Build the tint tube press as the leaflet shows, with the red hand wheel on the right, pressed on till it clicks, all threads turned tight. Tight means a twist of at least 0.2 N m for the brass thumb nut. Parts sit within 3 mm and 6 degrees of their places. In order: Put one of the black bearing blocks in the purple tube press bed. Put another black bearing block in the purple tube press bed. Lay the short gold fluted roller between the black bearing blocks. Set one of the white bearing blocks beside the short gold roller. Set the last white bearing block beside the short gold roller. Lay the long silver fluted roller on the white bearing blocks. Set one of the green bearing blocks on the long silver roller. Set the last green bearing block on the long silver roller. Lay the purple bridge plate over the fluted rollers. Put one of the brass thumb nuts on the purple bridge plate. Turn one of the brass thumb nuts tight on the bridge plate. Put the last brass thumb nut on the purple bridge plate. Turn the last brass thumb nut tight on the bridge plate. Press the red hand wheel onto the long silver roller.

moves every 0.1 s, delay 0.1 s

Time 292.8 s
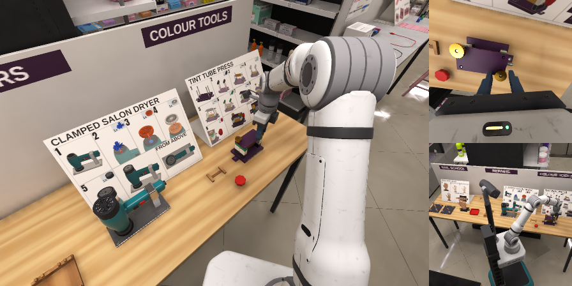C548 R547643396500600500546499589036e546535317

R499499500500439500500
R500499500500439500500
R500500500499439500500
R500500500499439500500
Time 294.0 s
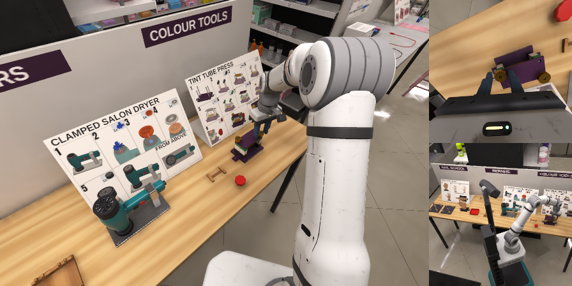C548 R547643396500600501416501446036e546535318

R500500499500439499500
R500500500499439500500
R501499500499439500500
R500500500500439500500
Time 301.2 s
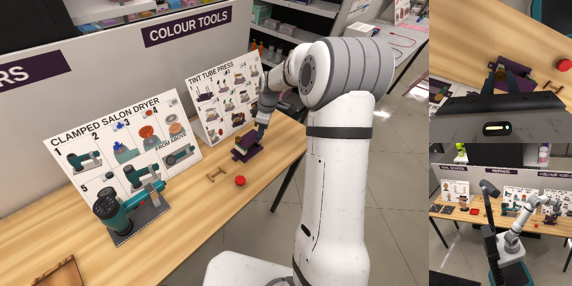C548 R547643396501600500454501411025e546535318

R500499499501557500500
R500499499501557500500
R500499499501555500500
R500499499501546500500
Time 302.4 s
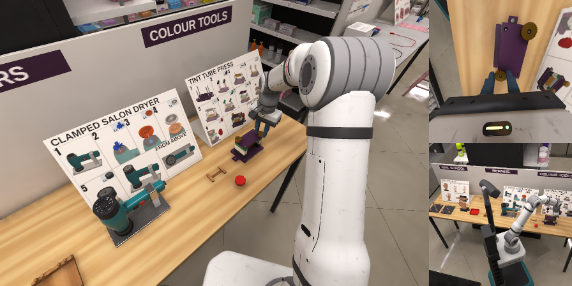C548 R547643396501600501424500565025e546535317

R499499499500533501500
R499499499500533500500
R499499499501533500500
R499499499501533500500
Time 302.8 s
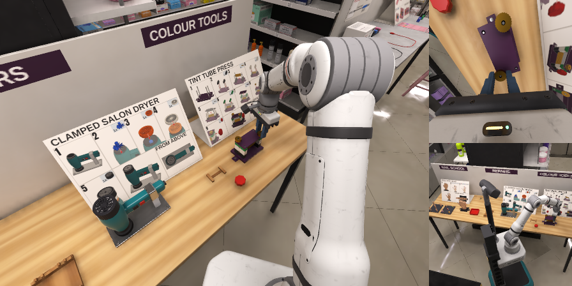C548 R547643396501600501461500592025e546535318

R499499500500531501500
R499499500500524501500
R500500500500494500500
hold
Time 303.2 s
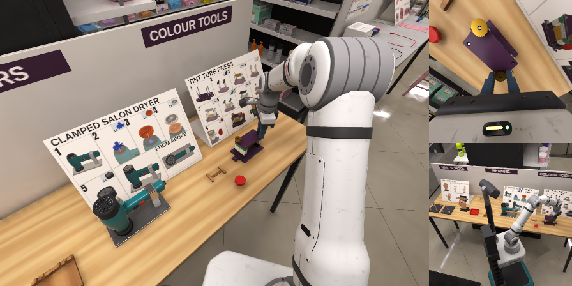C548 R547643396500600500495500600025e546535318

hold
hold
hold
R500500500500511500500
R500500500501523500500
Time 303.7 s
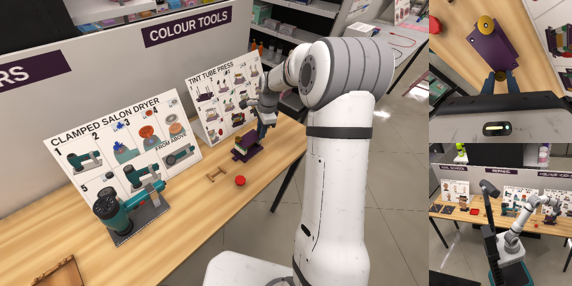C548 R547643396501600501484499599025e546535318

R500500500501529500500
R500500500501528500500
R500499500500526500500
R500499499500524500500
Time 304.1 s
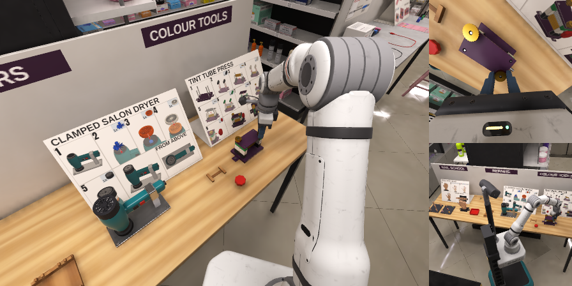C548 R547643396501600501517499599026e546535318

R500499499500520500500
R500500499501515500500
R500500499500508500500
hold
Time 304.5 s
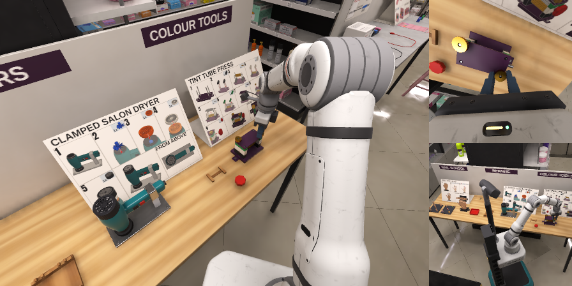C548 R547643396501600501544499590025e546535317

hold
R500500500500506500500
R500500500500511500500
R500500500500513500500
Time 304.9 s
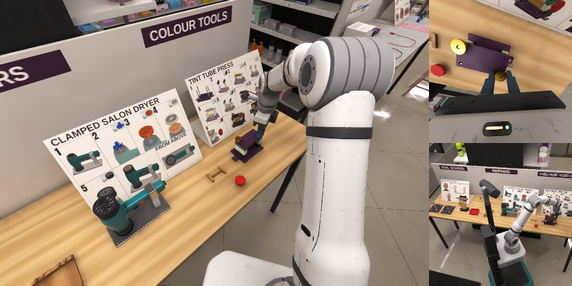C548 R547643396501600501548499588025e546535318

R500500500501511500500
R500499499501507500500
hold
R500499499500502500500
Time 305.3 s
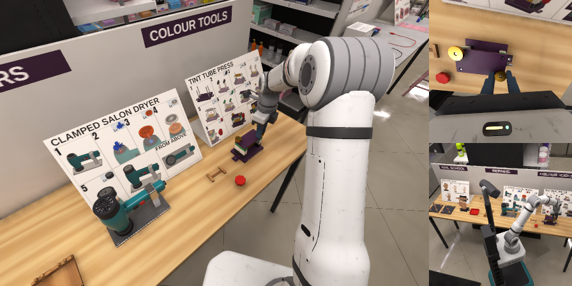C548 R547643396501600501559498581025e546535317

hold
R500499499500502500513
hold
R500499499500501500500
hold
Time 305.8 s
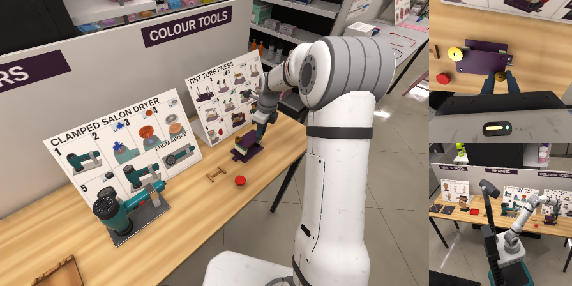C548 R547643396501600501560499580027e546535317

R500500500
hold
R500499500
R500493500
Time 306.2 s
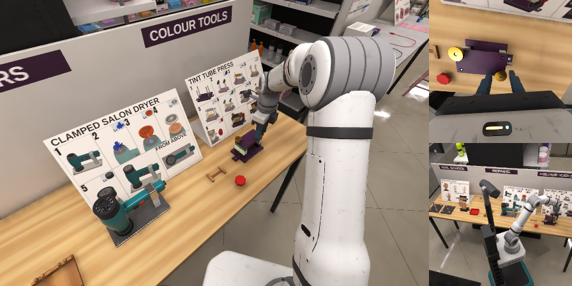C548 R547643396501600501560499580038e546535317

R499486498499500499500
R494483488497499497500
R487485474494497493519
R480494461490495488500
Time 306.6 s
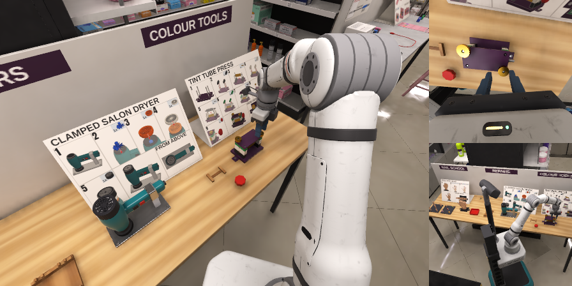C548 R545638393504600498560499580038e545533315

R477503452487493485500
R476509449486491482500
R477510449486490480500
R477509450487488478500
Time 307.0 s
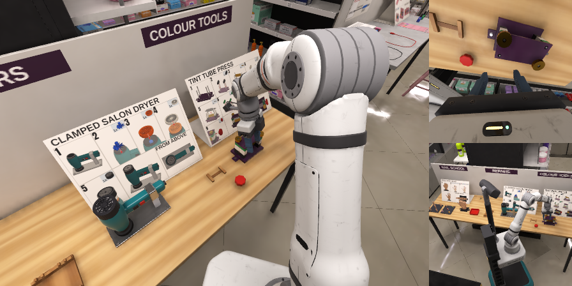C548 R537639376523596485552501585057e536530310

R477509451489486477500
R479509455491484477500
R482509461493485478500
R488512475495490485500
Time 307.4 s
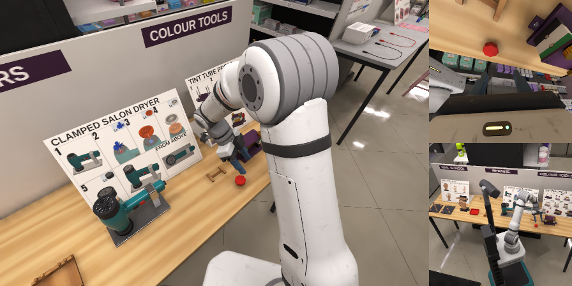C548 R527643355560578480532500595057e522531308

R494513488497495493500
R499509497
hold
hold
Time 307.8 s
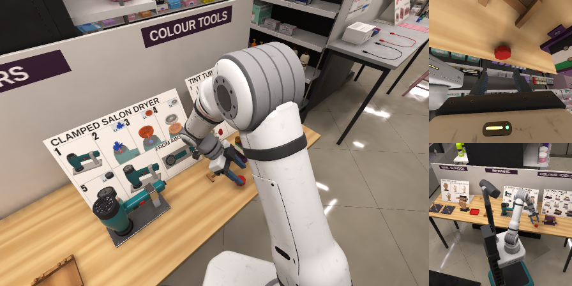C548 R525647350569570482525500597057e514534309

hold
hold
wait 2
R501508502500501500500
R501517505
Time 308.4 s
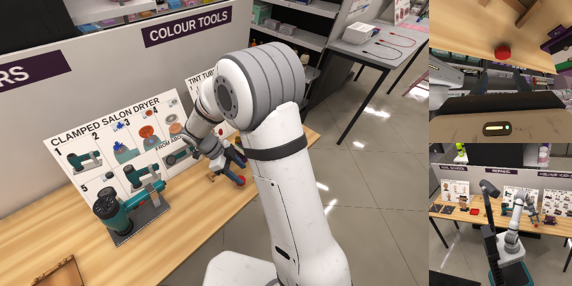C548 R525647350568571482526500597057e514534309

R501525506500501500500
R501527504500501500500
R501525502
R500521501
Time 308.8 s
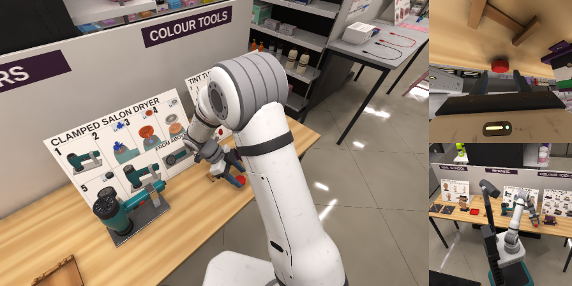C548 R526657352568570480527501596057e512540315

R500512500
hold
hold
hold
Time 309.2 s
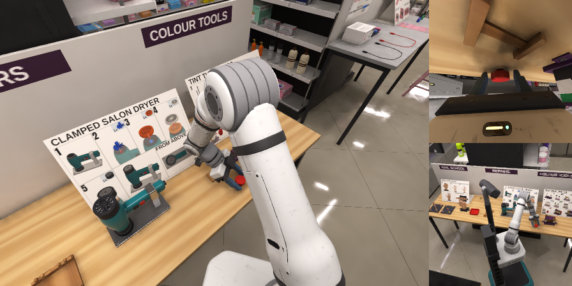C548 R526662352568571480527500596057e511544318

hold
hold
hold
R500500500500500500471
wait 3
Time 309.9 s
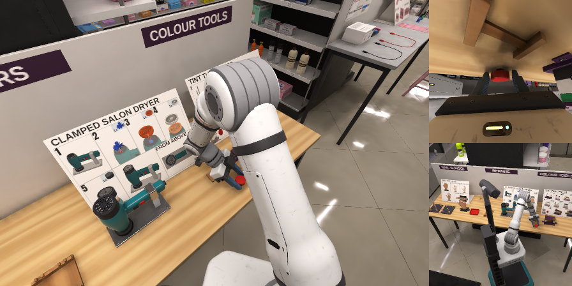C548 R526662352568571480527500596046e511543318

hold
hold
R499495500
R498487501500501500500
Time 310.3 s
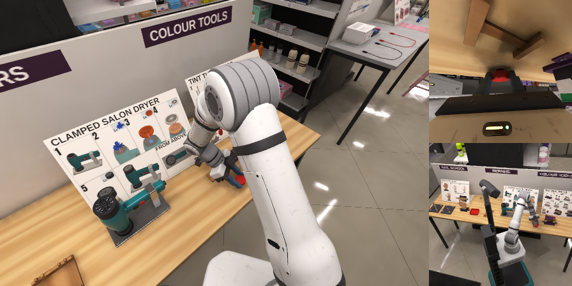C548 R526662352568571480527500596040e511543318

R499472501500502500500
R501456501
R507452504495502504500
R515460509487505511500
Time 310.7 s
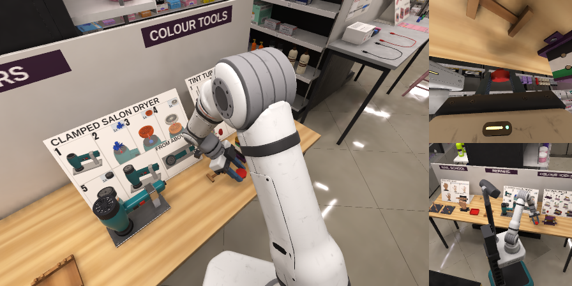C548 R525648352567571479529501596040e514538313

R523474517480507519500
R528484522479507524500
R527489525481505527500
R524491529484502530500
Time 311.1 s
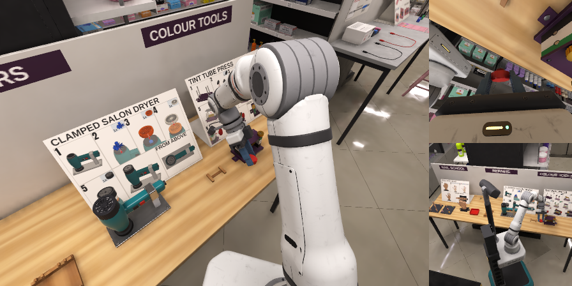C548 R535638359543578454532534588040e527535315

R520492534488499533500
R518493537492497535500
R515494539496494536500
R513494540500492536500
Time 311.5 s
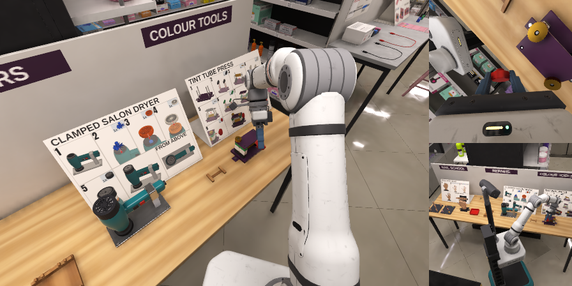C548 R543634374506581442507558581040e541542325

R512494540504490536500
R512494539508488535500
R511495538511487534500
R510496537513486533500
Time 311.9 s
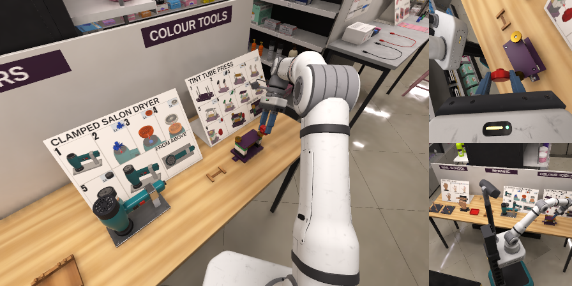C548 R548632390473580446467545583040e553553334

R510501535515486532500
R509509532516485531500
R507524524512488524500
R504542515506494512500
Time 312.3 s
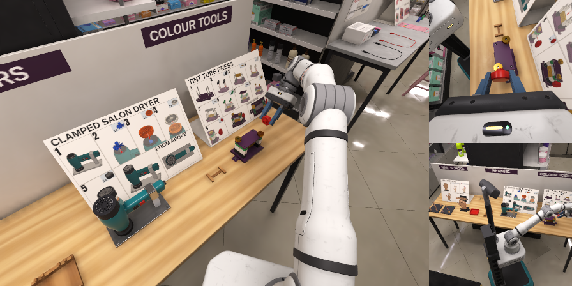C548 R552633405449573454438506578040e563568342

R501546506
R500535502
R500519500
R500508500
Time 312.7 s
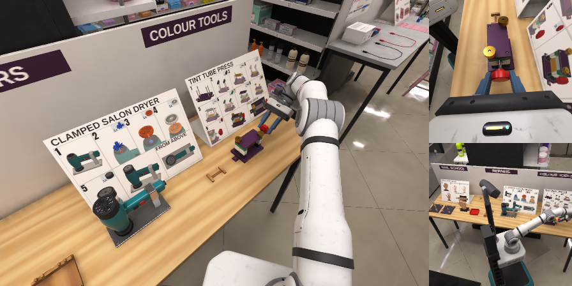C548 R553649407446571454435500576040e566581347

R500502499500500500500
hold
hold
R500499500
hold
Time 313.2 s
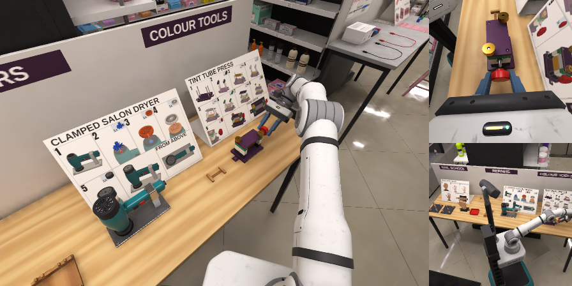C548 R553651407446571454436500576040e566582347

hold
hold
R499500499500499500500
R497500499501498500500
R496500498
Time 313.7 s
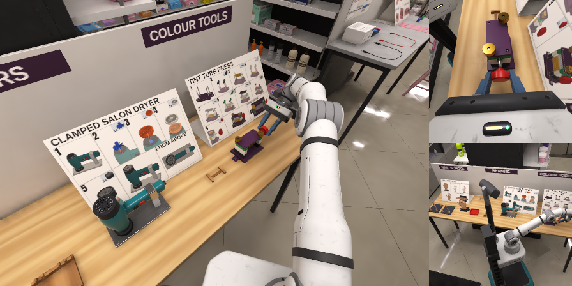C548 R552650407446571454435500576040e566582347

R496499497
R496500496
R496500496
R495500496
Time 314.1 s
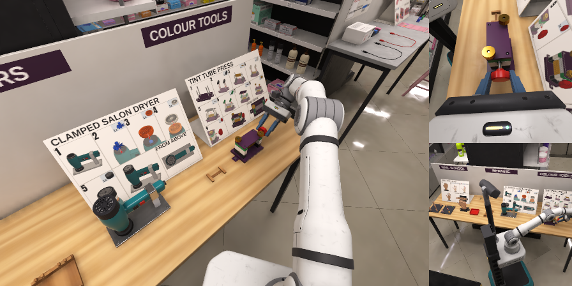C548 R551651406447571454434500575040e565580347

R496499496
R496499496
R496499496
R495499496
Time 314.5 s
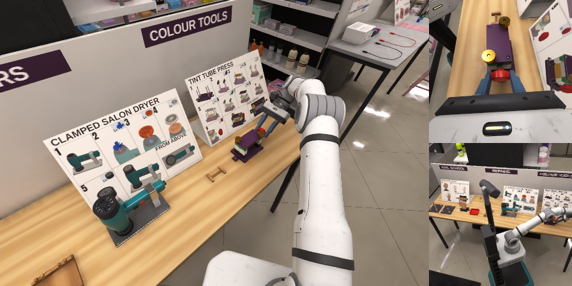C548 R549651404447571454434500575040e564577346

R495500496
R496500497
R496499496
R494499495
